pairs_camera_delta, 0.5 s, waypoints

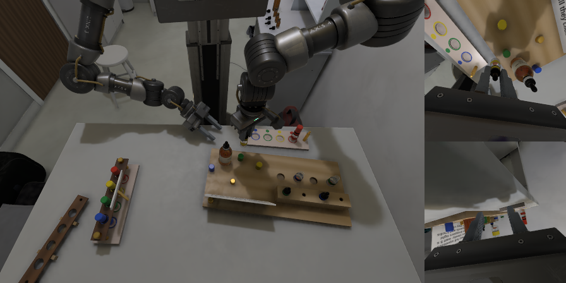R 13 -37 786, 76 62 22, 47 -75 47, 48. L 111 -21 660, 1 55 84, -82 49 -31, 20. Base. Camera 666, -1 -54 -84

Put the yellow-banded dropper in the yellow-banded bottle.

R: position x=+0 y=+0 z=+0 | L: position x=-51 y=-36 z=+25 rotation rx=-0.8 ry=-34.1 rz=-52.7 grip=-20 | base forward=+0 left=+0 turn_left=+0.0
